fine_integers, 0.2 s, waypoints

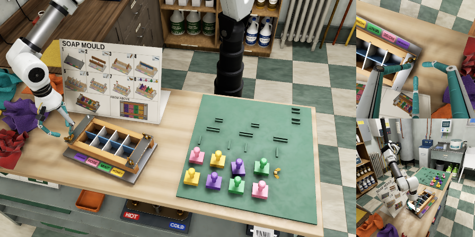R -87 -873 88, 0 -1 -100, -96 -29 0, 40, tips 0 -22 198, 25 14 200, -24 15 200. Base. Camera 708 -1007 914, -49 42 -76, 70 71 -6
-8729,-87336,8831,25155,-18718,11,3951,0,-2156,19821,2477,1401,19997,-2442,1459,19996,0,0,0

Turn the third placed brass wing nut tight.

-6970,-89472,8720,25235,-18709,27,4388,0,-2856,19921,2488,1398,19991,-2430,1463,20002,2,-10,1
